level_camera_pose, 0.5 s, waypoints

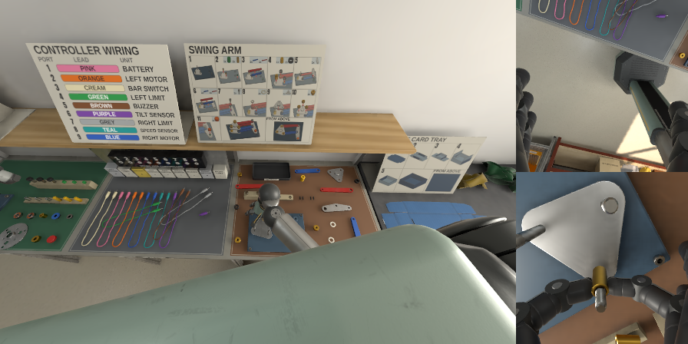R 27 773 267, -5 100 -2, -86 -3 52, 8, tips 0 -15 128, 23 78 146, 0 11 130, -23 82 144. L -485 235 133, 0 100 0, 97 0 23, 126, tips 0 76 145, 23 -74 147, 0 -74 147, -23 -74 147. Base. Head -13 56. Camera 1614, 0 83 56, 100 0 0
R507693317495600498414497552008t500500500i500500500m500500500r500500500 L379559283500600500597500523126t500500500i500500500m500500500r500500500 B500500500 E500500

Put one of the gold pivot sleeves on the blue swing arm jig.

R507695317495600498414497551000t500501500m500497499 E501500
